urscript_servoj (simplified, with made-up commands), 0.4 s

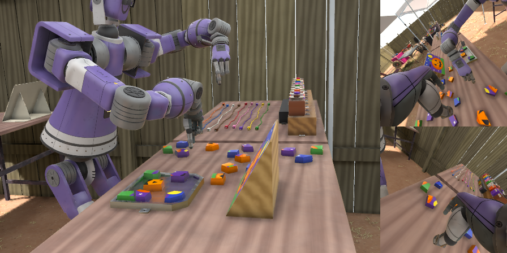R joints 85 16 -87 109 78 -60 -23, 292 131 915, 0 0 -100, -38 93 0, 38, tips 15 10 124, 15 83 126, 6 43 74, -10 40 66. L joints 87 103 -54 126 125 -67 -40, 324 306 1115, 0 -1 -100, -48 88 -1, 30, tips 14 -15 125, 15 -77 126, 7 -44 74, -10 -40 66. Torso joints 469. Base. Camera 976 -1073 1252, -49 85 -20, 87 49 -6
right: servoj([1.4865, 0.2707, -1.5188, 1.9056, 1.3699, -1.0447, -0.4075])
right: rq_move(153)
right: set_thumb([0.015, 0.010, 0.124])
right: set_index([0.015, 0.083, 0.126])
right: set_middle([0.006, 0.043, 0.074])
right: set_ring([-0.010, 0.040, 0.066])
left: servoj([1.5103, 1.7948, -0.9425, 2.1922, 2.1738, -1.1646, -0.6978])
left: rq_move(174)
left: set_thumb([0.014, -0.015, 0.125])
left: set_index([0.015, -0.077, 0.126])
left: set_middle([0.007, -0.044, 0.074])
left: set_ring([-0.010, -0.040, 0.066])
set_torso([0.469])
set_base([0.000, 0.000, 0.0000])

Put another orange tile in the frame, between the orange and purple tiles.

right: servoj([1.4610, -0.0801, -1.5451, 1.6043, 1.2011, -1.0086, -0.1807])
right: set_ring([-0.010, 0.041, 0.066])
left: servoj([1.5706, 1.9799, -1.0889, 1.9497, 2.3245, -1.3324, -1.0947])
left: rq_move(175)
left: set_thumb([0.015, -0.015, 0.125])
set_torso([0.470])
set_base([0.000, 0.000, 0.0001])
